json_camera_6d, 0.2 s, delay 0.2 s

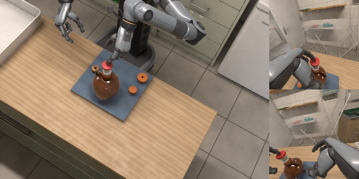R -252 -234 1447, 50 73 47, -67 67 -31, 35, tips 17 11 123, 27 81 125, 6 44 74, -13 40 67. L -105 -152 1424, -56 41 72, -16 -91 39, 47, tips 17 -3 123, 27 -88 125, 6 -44 75, -13 -40 67. Camera 1476, 10 -47 -88
{"right": {"position": [-0.252, -0.234, 1.447], "rotation": [0.539, 0.160, -0.827, -0.675, 0.670, -0.310], "gripper": 0.035, "thumb": [0.017, 0.011, 0.123], "index": [0.027, 0.081, 0.125], "middle": [0.006, 0.044, 0.074], "ring": [-0.013, 0.040, 0.067]}, "left": {"position": [-0.105, -0.152, 1.424], "rotation": [-0.810, -0.102, -0.577, -0.161, -0.908, 0.386], "gripper": 0.047, "thumb": [0.017, -0.003, 0.123], "index": [0.027, -0.088, 0.125], "middle": [0.006, -0.044, 0.075], "ring": [-0.013, -0.040, 0.067]}}

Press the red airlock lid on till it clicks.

{"right": {"position": [-0.251, -0.235, 1.446], "rotation": [0.539, 0.159, -0.828, -0.675, 0.669, -0.311], "gripper": 0.034, "thumb": [0.017, 0.011, 0.123], "index": [0.027, 0.081, 0.125], "middle": [0.006, 0.043, 0.074], "ring": [-0.013, 0.040, 0.066]}, "left": {"position": [-0.104, -0.160, 1.412], "rotation": [-0.811, -0.098, -0.577, -0.159, -0.912, 0.379], "gripper": 0.047, "thumb": [0.017, -0.002, 0.124], "index": [0.027, -0.089, 0.125], "middle": [0.006, -0.043, 0.074], "ring": [-0.013, -0.040, 0.067]}}
